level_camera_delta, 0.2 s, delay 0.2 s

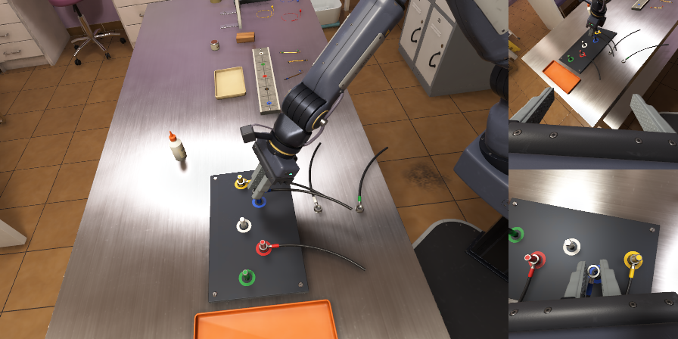R -61 585 414, -51 84 -20, -37 0 93, 19. L 355 346 135, -70 60 40, 68 36 64, 110. Camera 654, -8 78 63, 99 11 0

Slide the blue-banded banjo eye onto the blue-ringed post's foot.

R501507505500500500481 L500500500500500500500
